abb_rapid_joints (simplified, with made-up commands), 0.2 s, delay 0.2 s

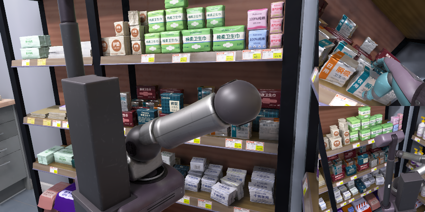R joints 83 62 90 120 -116 18 56, 562 -40 976, 45 15 -88, 83 29 48, 77, tips 15 1 125, 21 93 126, 4 93 125, -12 93 122, -28 93 108. Torso joints 607. Base. Camera -391 -607 1330, 64 73 -25, 74 -67 -7
MoveAbsJ [83.4,62.1,90.0,120.2,-116.3,17.7,55.6], v10, fine, tool0;
g_MoveTo 77.5;
Set_thumb [15.0,0.7,124.7];
Set_index [21.0,93.3,125.6];
Set_middle [4.1,93.0,125.3];
Set_ring [-12.4,93.1,121.6];
Set_little [-28.0,92.6,108.0];
Set_torso [607.2];
Set_base [0.0,0.0,0.0];

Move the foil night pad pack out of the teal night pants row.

MoveAbsJ [82.8,65.6,89.4,120.8,-120.3,19.6,56.5], v80, fine, tool0;
g_MoveTo 68.5;
Set_thumb [15.0,7.5,124.7];
Set_index [20.9,88.2,125.5];
Set_middle [4.1,88.5,125.3];
Set_ring [-12.4,88.1,121.6];
Set_little [-27.1,90.5,108.7];
Set_base [0.0,-0.1,0.0];
